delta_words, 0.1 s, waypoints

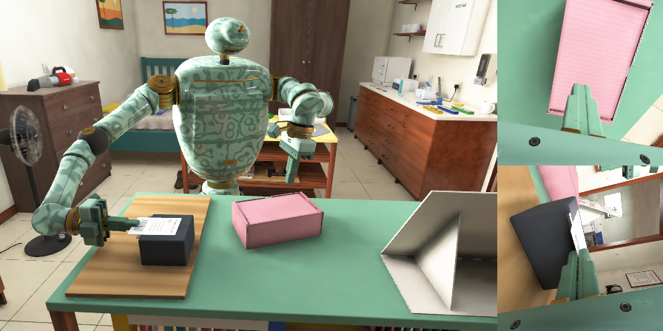R -281 436 671, 100 5 -2, 5 -100 0, 0. L 118 350 778, -13 99 -4, -31 0 95, 0. Base. Camera 1325, 1 37 93, 100 -1 0

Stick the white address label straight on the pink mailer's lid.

R left 1 down 1 tipleft 1 open 2 L down 1 tipaway 0 open 1 B500500500
